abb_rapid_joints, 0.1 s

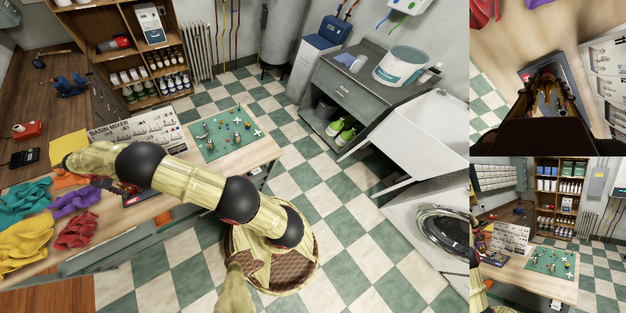R joints -52 44 19 59 0 58 -20, 496 597 77, 0 0 -100, 95 -32 0, 35. Torso joints 245. Base. Camera 40 175 859, 46 -19 -86, -38 -93 1
MoveAbsJ [-51.9,44.4,18.6,58.5,0.3,58.1,-19.9], vmax, fine, tool0;
g_MoveTo 34.8;
Set_torso [245.5];
Set_base [0.0,0.0,0.0];

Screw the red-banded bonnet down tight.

MoveAbsJ [-51.9,44.2,18.7,58.7,0.3,58.0,8.6], vmax, fine, tool0;
g_MoveTo 26.0;
Set_base [0.1,0.1,0.0];
